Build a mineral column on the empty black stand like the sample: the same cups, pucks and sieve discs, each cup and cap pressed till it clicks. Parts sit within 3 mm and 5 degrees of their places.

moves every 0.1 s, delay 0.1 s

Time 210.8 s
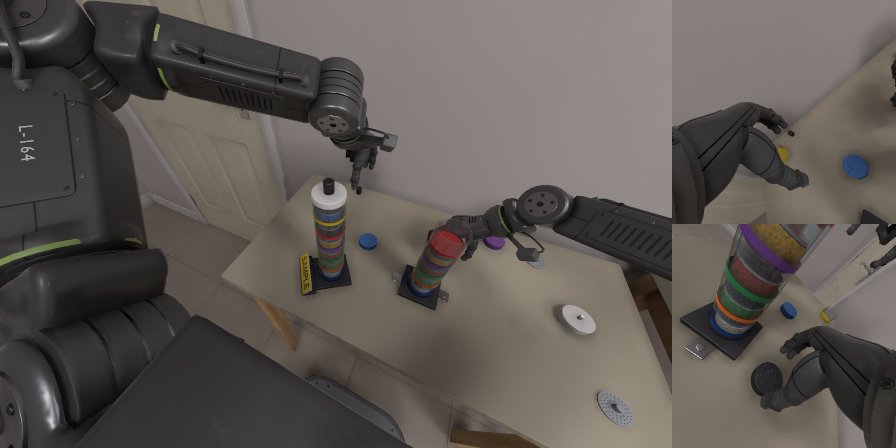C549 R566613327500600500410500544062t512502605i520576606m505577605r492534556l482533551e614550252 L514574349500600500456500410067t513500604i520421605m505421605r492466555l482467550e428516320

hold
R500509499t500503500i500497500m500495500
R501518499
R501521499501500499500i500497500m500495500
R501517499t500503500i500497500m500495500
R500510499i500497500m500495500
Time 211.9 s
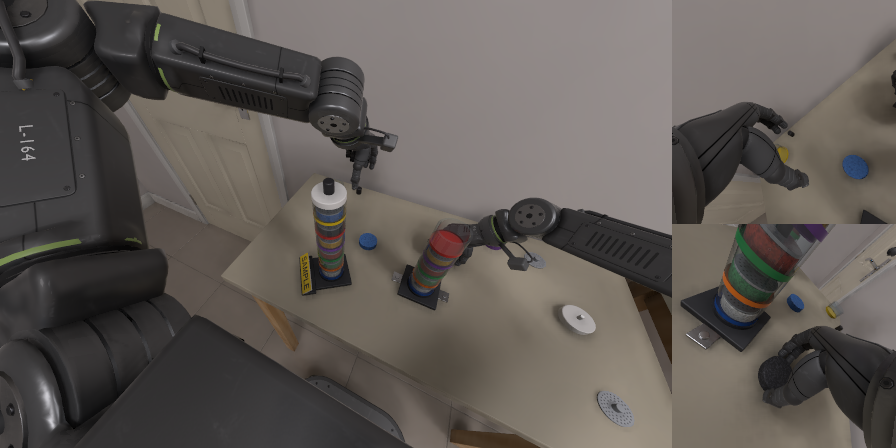C549 R567620327500600500410500544046t513508605i520568606m505564605r492534556l482533551e614554252 L514574349501600500456500410067t513500604i520421605m505421605r492466555l482467550e428516320

Ri500495500
Ri500494500
Rt500499500i500494500
Ri500498500m500499500
Rt500509499i500497499m500496499r500500499l500500499
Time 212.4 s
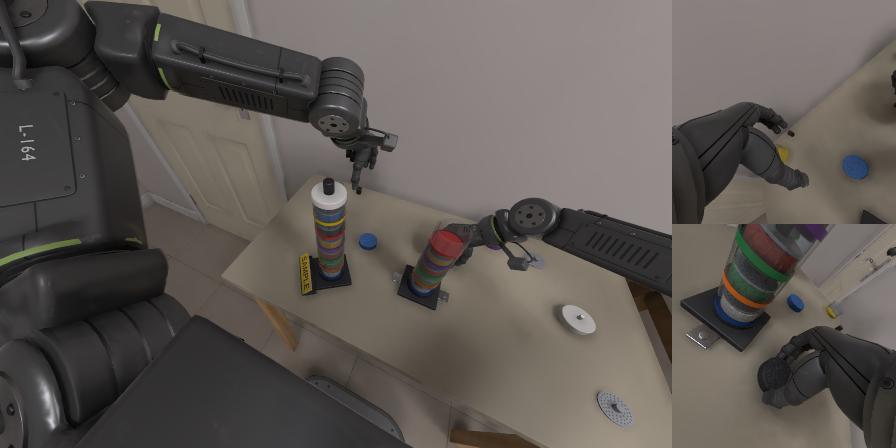C549 R567620327500600500410500544044t512506605i520561606m505563605r492534556l482533551e614554252 L514574349501600500456500410067t513500604i520421605m505421605r492466555l482467550e428516320

Rt501517498i499494498m500493498r500500497l501500498
R500495499t501520498i499491498m500492498
R500486499499500501500t501514499i499492498m500493498r500500498l501500498e499492501
R499474499t501511499i499493498m500495498r500500498l501500498e500486499
R499461498r500500498e500478498
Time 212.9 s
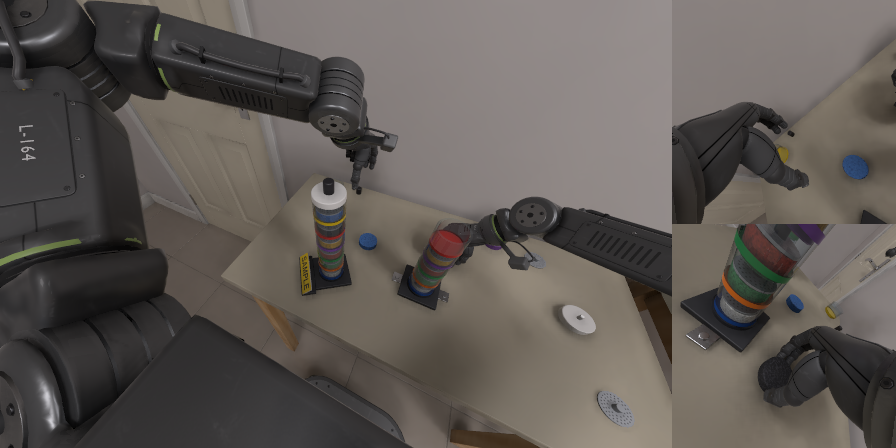C549 R567618327500600500410500544040t512509605i520561605m505562605r492534553l483533548e614551252 L514574349500600500456500410067t513500604i520421605m505421605r492466555l482467550e428516320

R498450497i499494499r500500498l500500498
R497441497m500496499r500500498l500500498
R496436496
R494434494t502514499i499493499m500495499r500500498l500500498e498470494
R492434492t502516498i499492498m500493498r500500498e497469493
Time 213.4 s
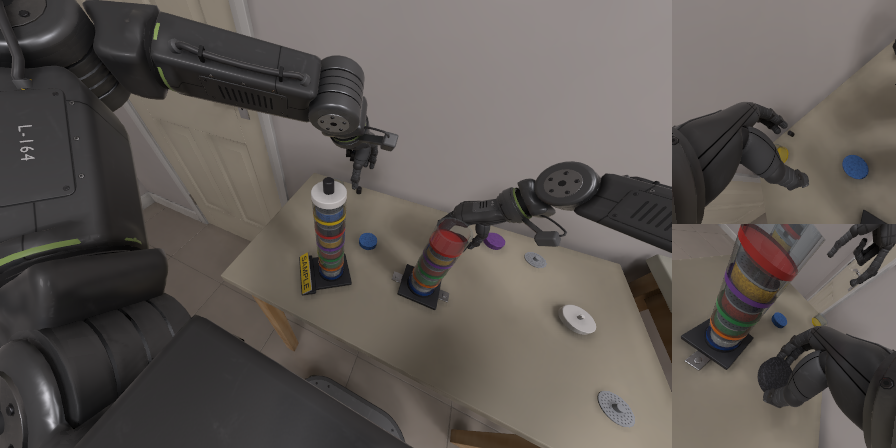C549 R566597326500600500410500544041t512508604i520561605m505562605r492534550l482533545e614540249 L514574349500600500456500410067t513500604i520421605m505421605r492466555l482467550e428515320

R489434490t502518498i499491498l500501499e496469493
R486436487t501517498r500501499l500501499e495471493
R482438484500499500500r500501499e494472493
R476444478l500501499e494473491
R468453472e495474489
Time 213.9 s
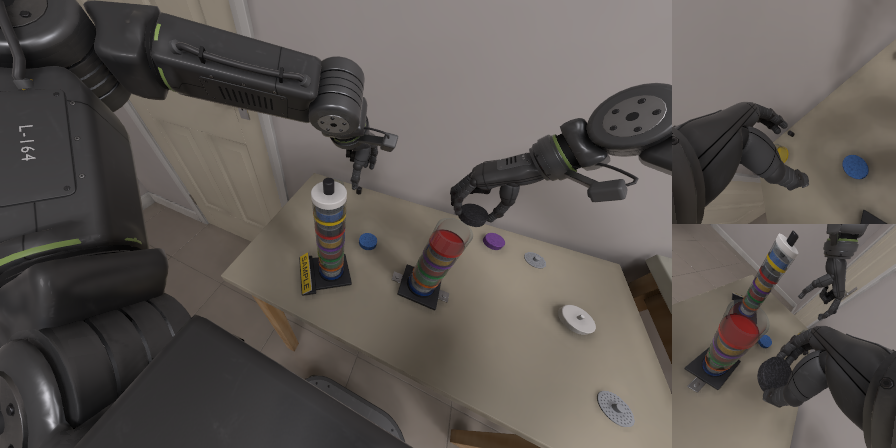C549 R561571322500600500410500544040t513509605i520561605m506561605r492535548l482534543e613528245 L514574349500600500456500410067t513500604i520421605m505421605r492466555l482467550e428516320

R465469468
R466489470r499501499l500501500
R474505476
R484513485
R493513492
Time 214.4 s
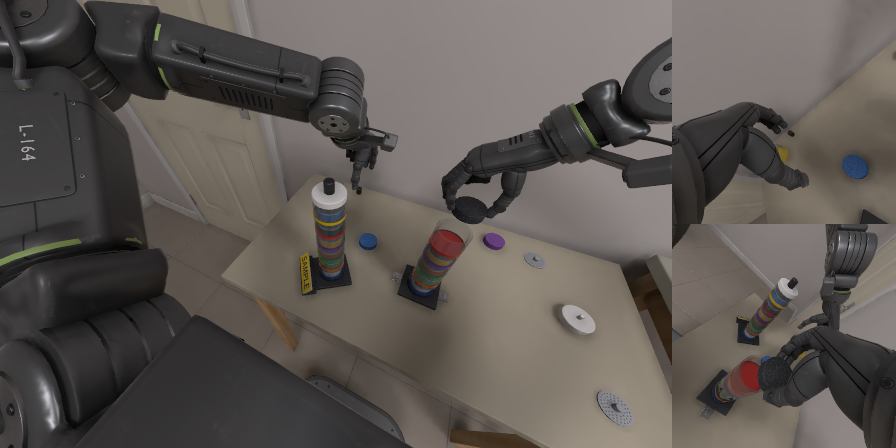C549 R549563311500600500410500544040t513509605i520561605m506561605r491535547l482535543e612523242 L514574350501600500456500410067t513500604i520421605m505421605r492466555l482467550e429516320

R497510497t501511499i499494499m499495499r500501500
hold
hold
hold
hold
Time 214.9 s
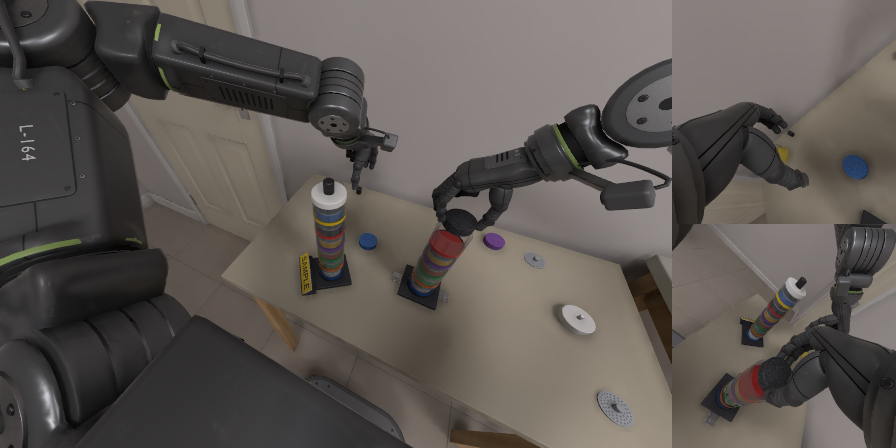C549 R547566310500600500410500543041t513508604i520561605m505561605r491536547l481535543e613524242 L514574349501600500456500410067t513500604i520421605m505421605r492466555l482467550e429516320

R500502498
R499504498500501500500
R499507498
R499509498
R500508499
R500506499
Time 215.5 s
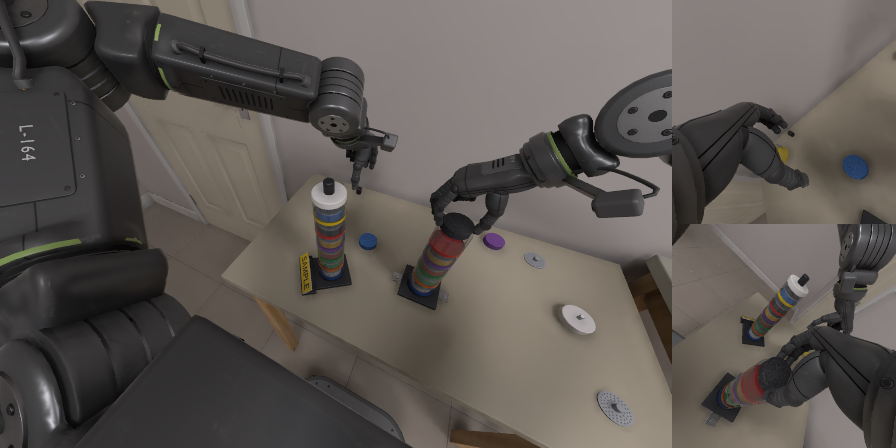C549 R547569310500600500410500544041t513508604i520561605m505561605r491536547l481535543e613525242 L514574349501600500456500410067t513500604i520421605m505421605r492466555l482467550e428516320

Re499498500
R500501499t499512499m501495499
hold
hold
hold
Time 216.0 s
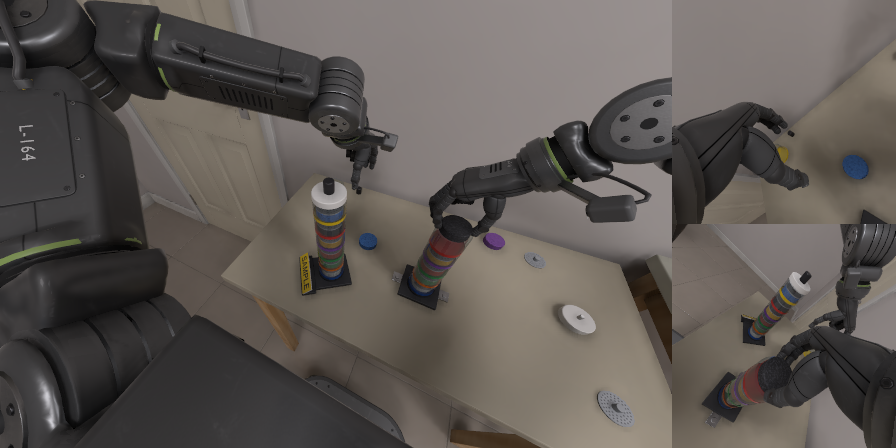C549 R547570310500600500410500544041t512509604i520561605m506562605r491536547l481535543e613524242 L514574349501600500456500410067t513500604i520421605m505421605r492466555l482467550e428516320

Rt501506500i499497500m500497500
Rt501500500i499500500m499500500
R500498499t500499500i500501500m500501500
Rt500499500i500502500m500502500
Rt500498500i500502500m500502500
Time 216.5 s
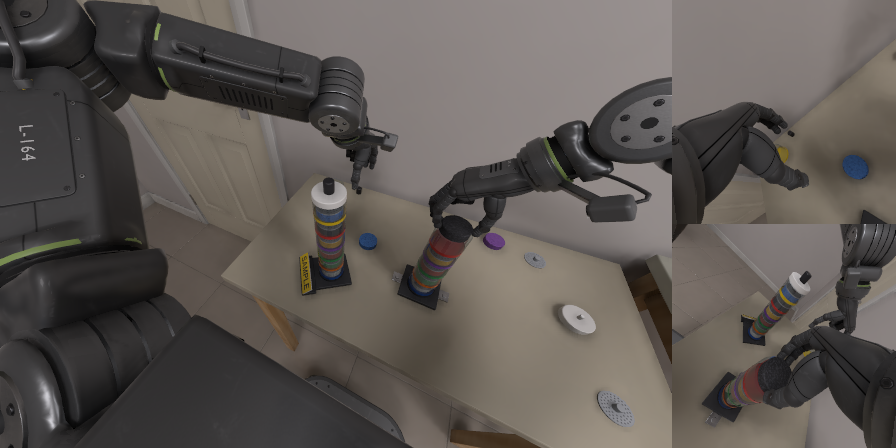C549 R547569310500600500410500544044t512507604i520563605m505563605r491536547l481535543e613524242 L514574349501600500456500410067t513500604i520421605m505421605r492466555l482467550e428516320

R499498499t500497500i500503500m500503500
Rt500496500i500509500m500508500r500498502l500498502
Rt500499500m500508500r500499503l500499502
Rt500501500r500499506l501498504
Rr500499504
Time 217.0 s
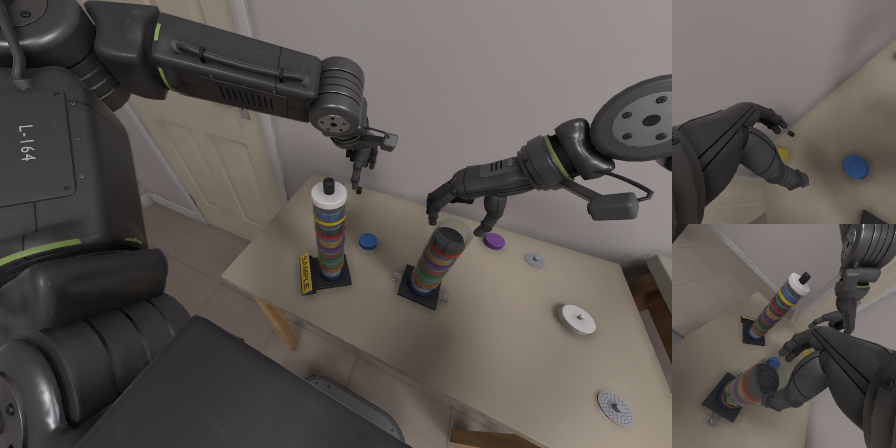C549 R547569310500600500410500544056t512504604i520572606m505572605r491535551l482534545e613524242 L514574349501600500456500410067t513500604i520421605m505421605r492466555l482467550e428516320

R503497499t501506500i500494500m500493500r500499505l501499505
R509491500501502499500t501511500i500489500m500488500
R522488503501504499500t500512500i500489500m500488500l500500502
R537490507501507499500t500511500i500495500m500494500
R551498510500508500500t500503500i500495500m500496500
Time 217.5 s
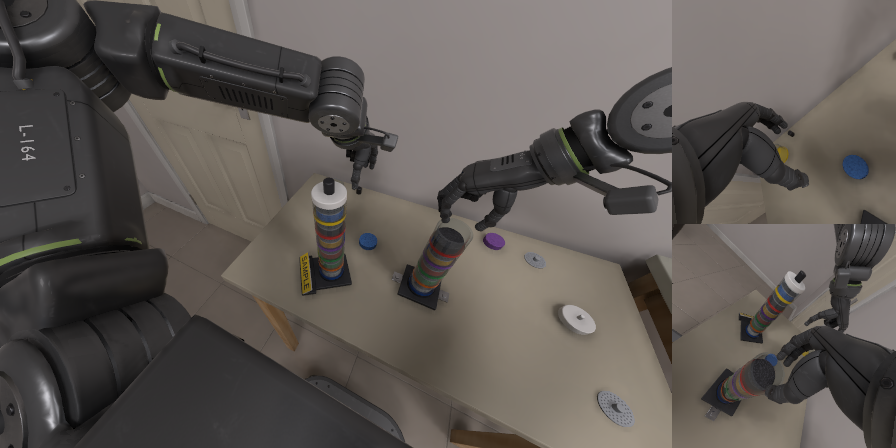C549 R553566311500600500412500547031t513517605i520561606m505560606r491534556l482533550e614524239 L514574349501600500456500410067t513500604i520421605m505421605r492466555l482467550e429516320

R562507513500510500500t500503500e512514484
R567516514500511500500m500497499e511515485
R568524514500512499500t500509498i500495499m500495498r500500498l500500499
R566530513500512499500t500502500i500499500m500499500r501500500l501500500
R564534513500512499500i500501500m500502501r500500501
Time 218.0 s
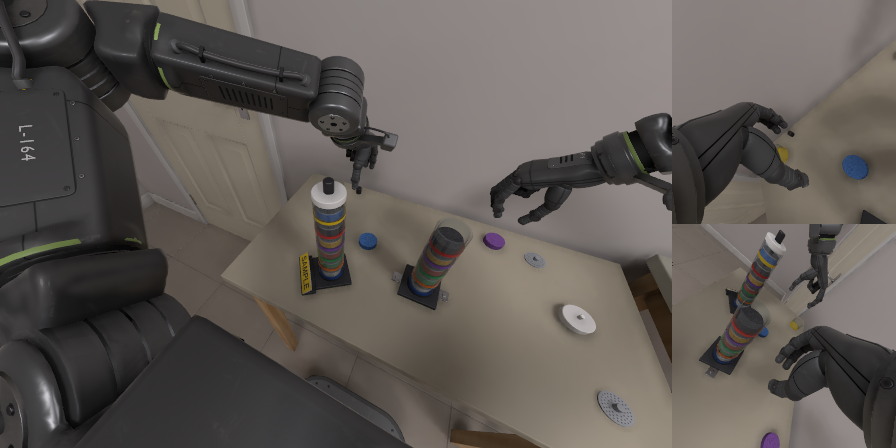C549 R579572317500600500420500560020t513523604i520556605m505555604r492534555l482533550e619531233 L514574349501600500456500410067t513500604i520421605m505421605r492466555l482467550e428516320

R562538512500511499500r500500501
R561542512500512499500m500501500
R559545512500512499500e504522503
R557548512501512499500e503523507
R555550511501512499500e501522510
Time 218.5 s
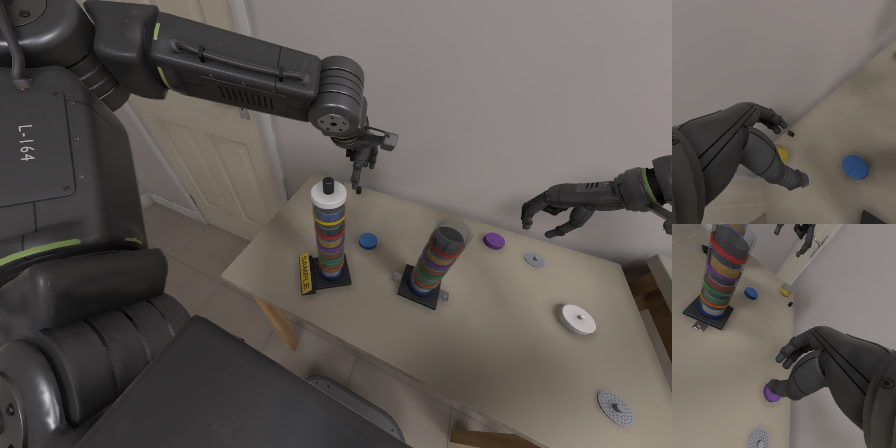C549 R603589322500600500431500572024t513521605i520558605m505557605r492534556l483533550e621541233 L514574349501600500456500410067t513500604i520421605m505421605r492466555l482467550e428516320

R553551511501512499500
R549549510500511499500
R541544509500510499500 L499499499
R531535506500507499500
R520526504501505499500
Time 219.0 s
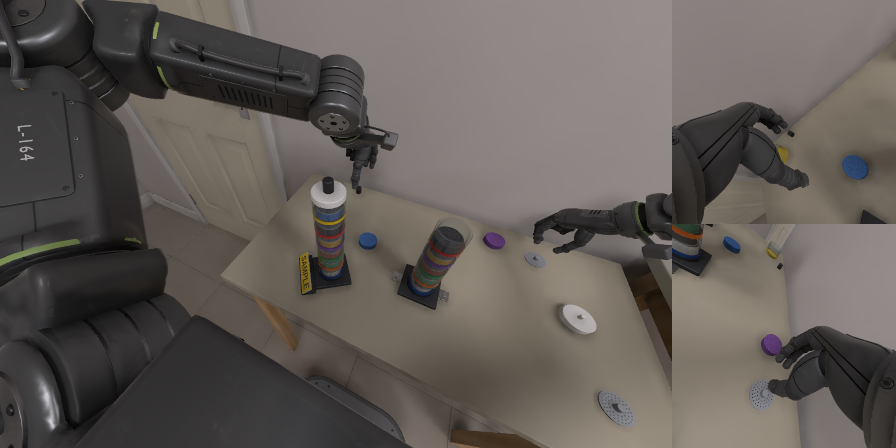C549 R623608326500600499442500582024t513521605i520558605m505557605r492534556l483533550e621550238 L514573349500600500456500410067t513500604i520421605m505421605r492466555l482467550e428515320

R511517502501503499500
R504510501
R501505500
hold
hold
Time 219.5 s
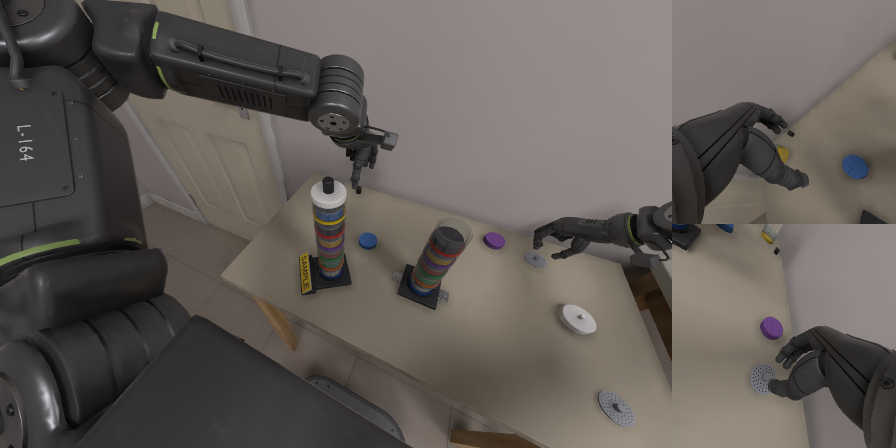C549 R626613327500600500444500583024t513521605i520558605m505557605r492534556l483533550e620553239 L514573349500600500456500410067t513500604i520421605m505421605r492466555l482467550e428515320

hold
R498510499t500503500i500497500m500497500
R498520499t500506500i500495500m500495500
R498523499i500495500m500495500e498510508
R499518499500500501500t500505500i500495500m500495500
R499509499t500505500i500495500m500495500
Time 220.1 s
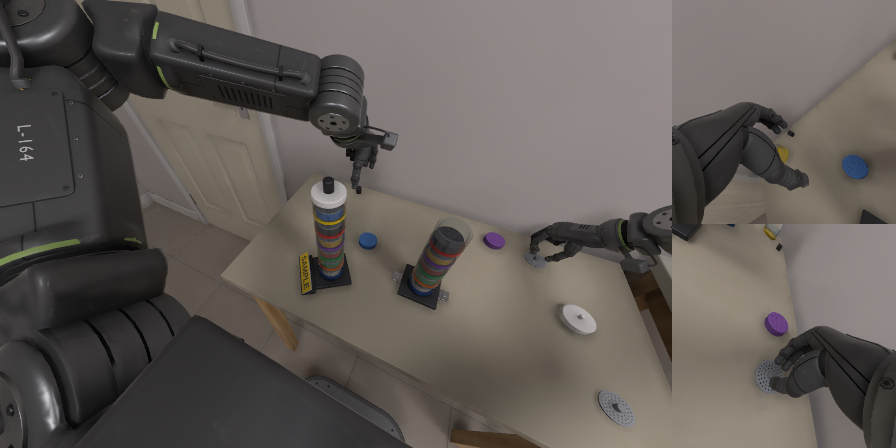C549 R625618327500600500444500583014t513527605i520553605m505552605r492534556l483533550e620556240 L514573349500600500456500410067t513500604i520421605m505421605r492466555l482467550e428515320

R499504499500500500500t500505500i500494500m500495500
Rt500505500i500494500m500495500
Rt500500499m500500499
Rt500506498i499497499m500497499r500500499
Rt501511496i499496498m500495498r500500498l500500498
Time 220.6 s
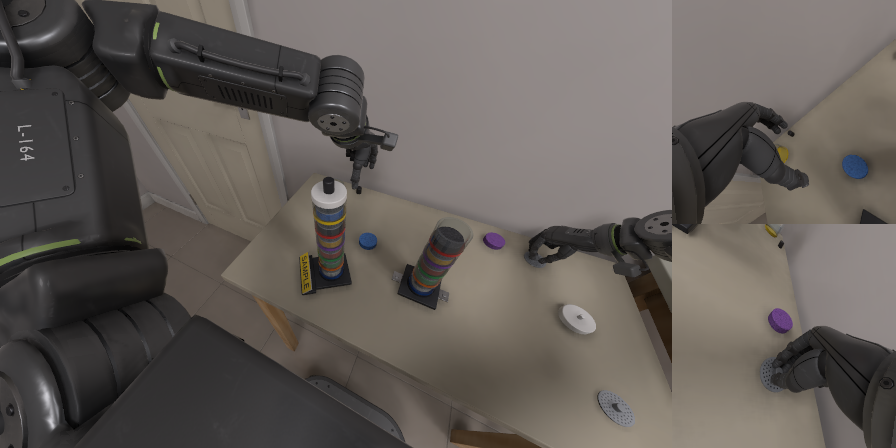C549 R625620327500600500444500583006t512529605i520547606m505549605r492534556l483533550e620556241 L514574349501600500456500410067t513500604i520421605m505421605r492466555l482467550e428516320

Rt502515495i499495497m500494497r500500497
Rl500500498
Rm499494497r500500498l500500498
Ri498494498m499493497r500500498
Rr500500498l501500498
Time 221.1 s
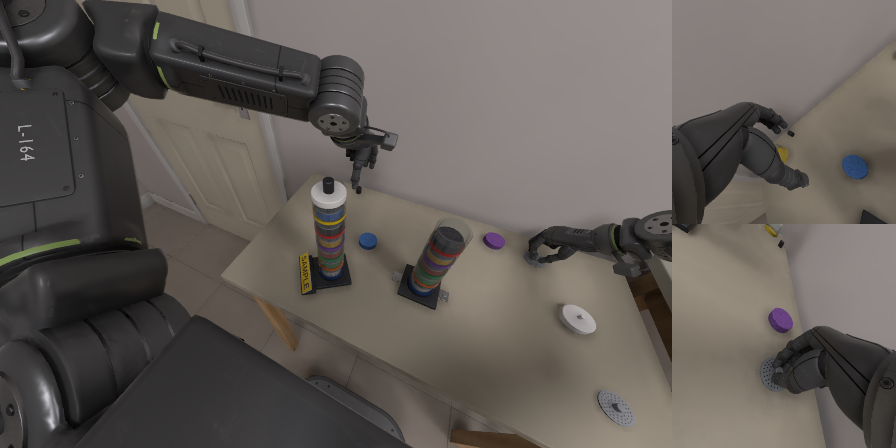C549 R625620327500600500444500583004t513531604i520547605m505548605r492534552l482533547e620556241 L514573349500600500456500410067t513500604i520421605m505421605r492466555l482467550e428515320

hold
R497496499r500500498l500500498
R494489498500499500500
R487478497500497500500
R477467494500495500500r500501498l500501499
R466459492500492500500
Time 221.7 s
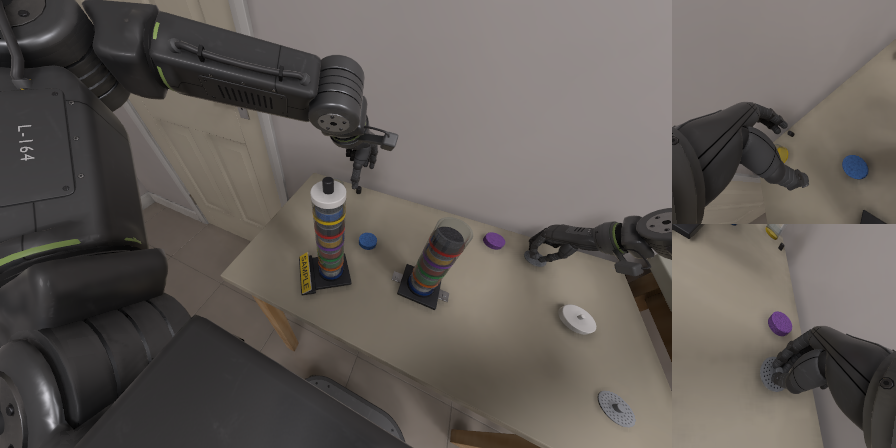C549 R623616326500600500443500582004t513531604i520547605m505548605r492533549l482533545e620553238 L514574349500600500456500410067t513500604i520421605m505421605r492466555l482467550e428515319

R459453490500491500500e503474488
R454451489500490501500e502474489
R452450488500489501500e500473491
R450451487499489501500
R449452487499489500500
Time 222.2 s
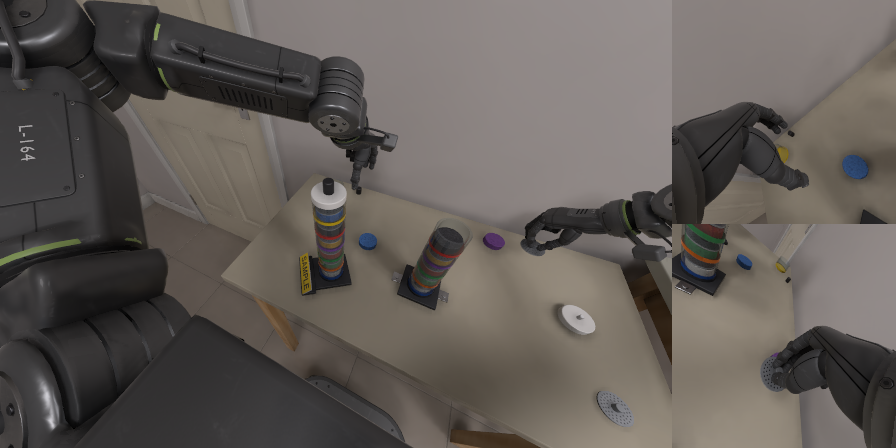C549 R606598323500600500433500574004t513531604i520547605m505548605r492534548l482534544e621543233 L514574349500600500456500410067t513500604i520421605m505421605r492466555l482467550e428516320

R447452487500489500500
R446454487500489500500
R445456487500489501500
R444458486499489501500e492477506
R442460486499489501500
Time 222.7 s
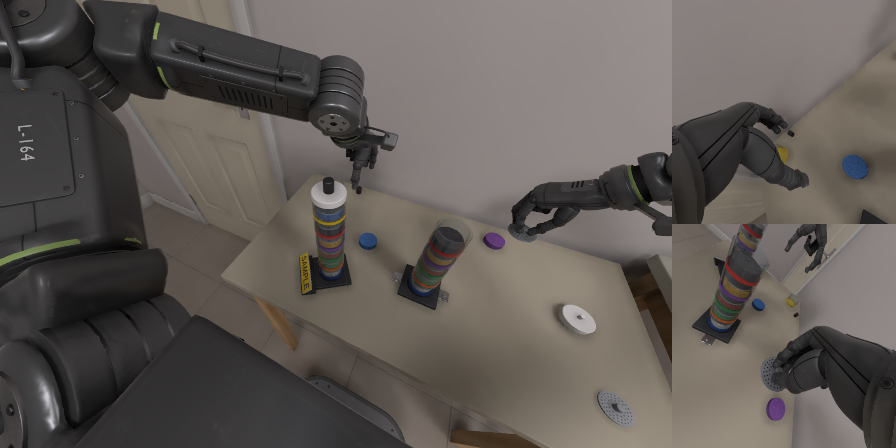C549 R585579318500600500422500563004t513531604i520547605m505548605r492534548l482534544e620534233 L514574349500600500456500410067t513500604i520421605m505421605r492466555l482467550e428515320

R440463486499489500500
R439466485500489500500
R437471485500490501500e487479514
R440477485500490501500
R447486487500491501500
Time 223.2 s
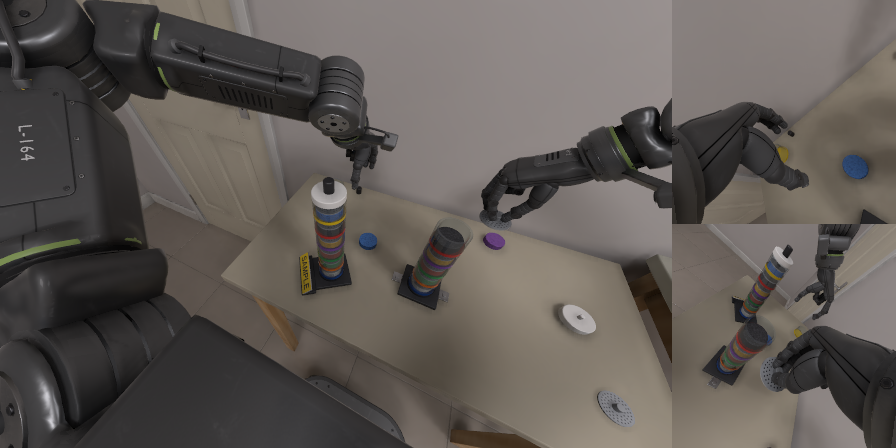C549 R561566312500600500414500551004t513531604i520547605m505548605r492534548l482534544e615525237 L514574349500600500456500410067t513500604i520421605m505421605r492466555l482467550e428515320

R460496490
R475505493500496501500t501513496r499501499l500501499
R488509496
R496508498
R499505499
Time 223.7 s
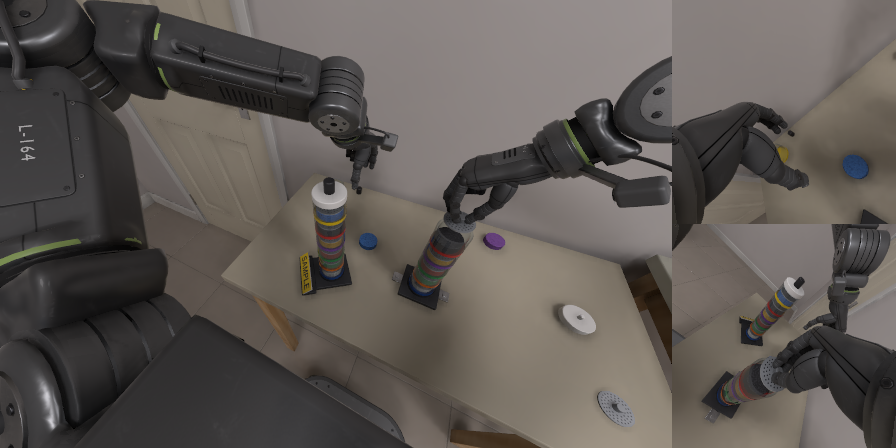C549 R548565309500600500410500544004t513531605i520547605m505548605r491535547l482535543e613524241 L514574349500600500456500410067t513500604i520421605m505421605r492466555l482467550e429516320

hold
R500501499
hold
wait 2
R500501498
R501503497500500499500
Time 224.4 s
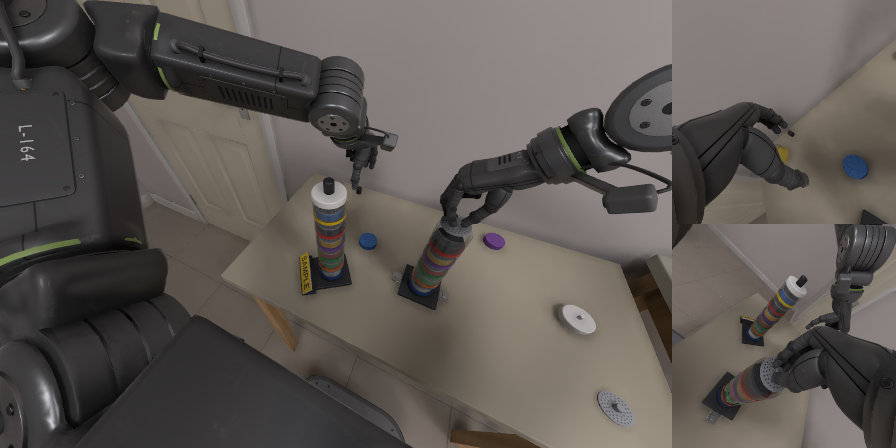C549 R548566310500600500410500544004t513531605i520547605m505548605r491535547l482535543e613524241 L514574349501600500456500410067t513500604i520421605m505421605r492466555l482467550e428516320

R501506497
R501508498
R500509499
R500509499
R499508499e500501501
